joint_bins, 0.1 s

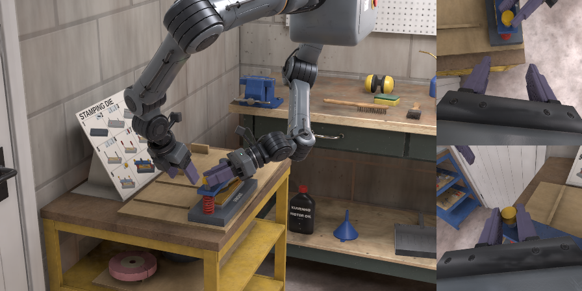R joints 21 0 -117 74 62 -31 -146, 280 195 981, 75 56 -36, 60 -80 0, 27. L joints 80 75 -125 106 -39 20 -166, 300 319 1036, -13 -56 -82, -97 24 0, 60. Torso joints 672. Base. Camera -415 1792 1710, 36 -87 -34, -92 -38 -1

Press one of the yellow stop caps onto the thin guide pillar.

127 128 128 126 128 129 129 1 128 128 128 128 128 128 128 164 128 128 128 128
